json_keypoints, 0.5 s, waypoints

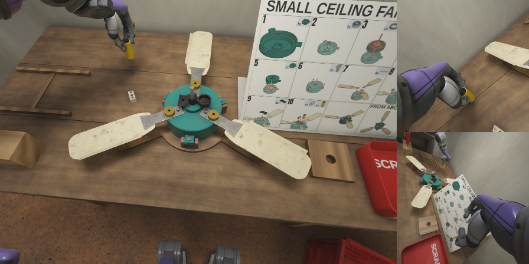R 364 -416 323, 0 0 -100, 74 67 0, 16, tips 17 25 106, 17 69 108, 6 44 74, -10 40 66. L 599 246 131, 0 0 -100, -99 15 0, 17, tips 15 -30 124, 24 -63 125, 6 -63 125, -10 -43 56. Base. Head 6 61. Camera 159 6 468, 48 5 -88, 10 -100 0
{"right": {"points": [363.7, -415.0, 443.1, 350.8, -427.6, 323.2, 377.3, -403.5, 323.1], "thumb": [16.7, 25.3, 106.2], "index": [17.3, 68.7, 107.9], "middle": [6.3, 43.5, 74.0], "ring": [-9.9, 40.5, 66.0]}, "left": {"points": [598.7, 246.2, 250.6, 580.4, 248.9, 130.6, 617.3, 243.5, 130.6], "thumb": [14.7, -30.4, 123.8], "index": [23.5, -62.6, 125.4], "middle": [5.8, -62.6, 125.3], "ring": [-10.2, -42.6, 55.8]}, "base": [0.0, 0.0, 0.000], "head": [0.097, 1.071]}

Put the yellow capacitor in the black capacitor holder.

{"right": {"points": [363.7, -415.0, 443.1, 350.8, -427.7, 323.1, 377.5, -403.5, 323.1], "thumb": [16.6, 25.3, 106.1], "index": [17.3, 68.6, 107.9], "middle": [6.3, 43.1, 73.6], "ring": [-9.9, 40.5, 66.1]}, "left": {"points": [495.9, 90.4, 315.5, 486.0, 96.3, 195.5, 504.6, 84.0, 195.5], "thumb": [16.6, -47.9, 118.3], "index": [21.9, -52.6, 122.2], "middle": [5.7, -53.9, 121.9], "ring": [-10.1, -42.6, 55.7]}, "base": [-0.2, 0.1, 0.000], "head": [0.098, 1.069]}
